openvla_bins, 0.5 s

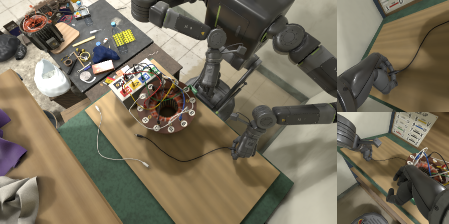R 207 -91 759, 33 49 81, -47 82 -31, 14, tips 18 26 107, 17 68 108, 6 43 74, -10 40 66, -22 39 60. L 295 174 781, -12 33 93, 22 -91 35, 1, tips 17 -35 106, 19 -56 108, 6 -45 63, -10 -43 56, -22 -42 51. Base. Camera 832, -2 -37 -93

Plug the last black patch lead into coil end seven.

128 128 128 128 128 128 39 128 128 128 128 128 128 128 128 128 128 128 128 128 128 128 130 116 149 126 129 127 0 127 133 130 127 123 131 128 128 128 128 128 128 128 128 128 128 128 128
